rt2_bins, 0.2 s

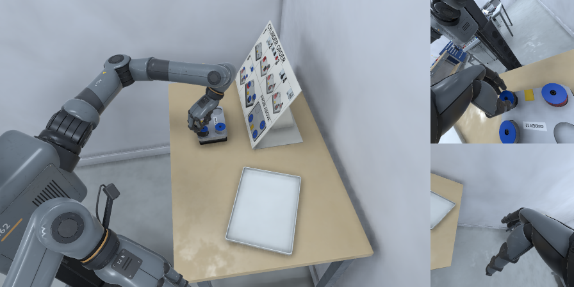R 505 -3 310, 0 0 -100, 100 0 0, 96, tips 17 -13 122, 29 106 123, 6 107 125, -18 107 121. L 273 555 79, 1 0 -100, 52 85 0, 26, tips 19 -26 122, 26 -70 124, 6 -68 123, -13 -40 63. Base. Camera 725 -72 915, -34 53 -78, 89 45 -9

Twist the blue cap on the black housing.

0 128 128 128 128 128 128 0 128 128 128 128 128 128 128 128 128 128 128 128 132 131 130 126 129 151 167 128 129 128 128 126 128 128 126 128 128 128 128 128 128 128
